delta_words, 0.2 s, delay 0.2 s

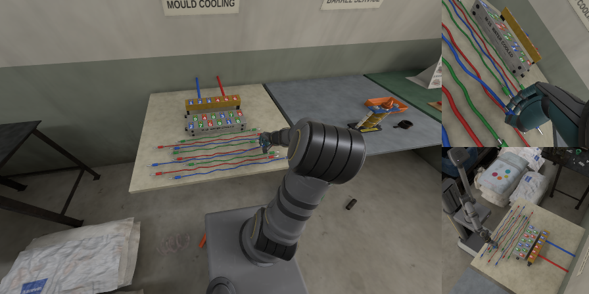R 218 584 476, 7 99 7, -29 -5 96, 8, tips 11 28 104, 21 49 106, 5 48 105. Base. Head -9 52. Camera 635, 0 78 62, 100 0 0

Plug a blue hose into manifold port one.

R left 1 up 4 away 1 tipaway 0 close 8t503517494i498490496m500492496 B500500500
